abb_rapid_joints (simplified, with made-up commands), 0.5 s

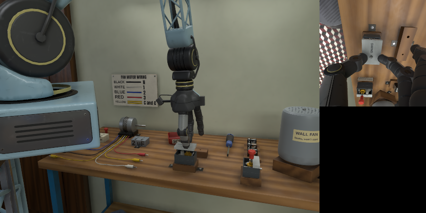R joints -28 34 2 132 -16 12 -9, 472 228 107, 4 -2 -100, 58 82 1, 23, tips 0 -25 176, 30 95 176, 0 22 178, -30 95 176. Torso joints 645. Base. Camera 170 -516 403, 26 94 -21, 96 -27 -3
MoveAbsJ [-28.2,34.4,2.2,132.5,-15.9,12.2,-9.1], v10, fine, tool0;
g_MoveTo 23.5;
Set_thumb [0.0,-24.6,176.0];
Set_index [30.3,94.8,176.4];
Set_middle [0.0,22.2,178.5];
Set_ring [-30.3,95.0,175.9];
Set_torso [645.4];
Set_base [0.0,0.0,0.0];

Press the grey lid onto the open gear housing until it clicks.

MoveAbsJ [-29.2,36.8,1.2,132.2,-16.2,10.0,-8.6], v40, fine, tool0;
g_MoveTo 8.5;
Set_thumb [0.0,-12.3,171.5];
Set_index [30.3,95.0,176.3];
Set_middle [0.0,3.1,171.2];
Set_ring [-30.3,95.4,175.6];
Set_base [0.1,0.0,0.0];
